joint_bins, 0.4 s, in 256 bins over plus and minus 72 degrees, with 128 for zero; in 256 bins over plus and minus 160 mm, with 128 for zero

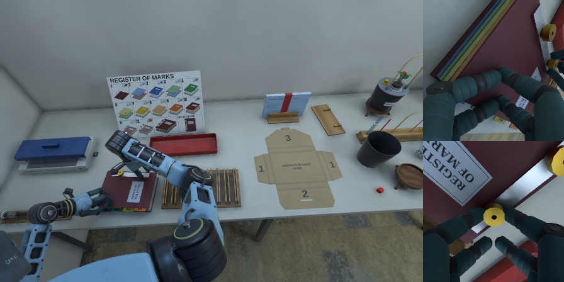R joints 45 20 -47 79 39 -102 20, 530 -159 68, 3 -8 -100, 96 29 0, 17, tips 19 -16 131, 19 18 131, -19 9 129, -19 -9 129. L joints 15 13 -27 96 -132 71 -46, 481 7 52, 21 -65 -73, 22 -70 68, 0, tips 19 10 130, 19 0 121, -19 -1 121, -19 8 130. Torso joints 738. Base. Camera -27 -234 909, 53 -24 -81, -46 -89 -3

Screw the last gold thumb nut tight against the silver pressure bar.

126 126 132 128 125 124 162 1 128 131 126 128 123 125 128 124 125 128 132 125 128 128 128 128 128 128 128 0 128 118 122 128 141 121 128 141 121 128 114 118 128 128 128 128
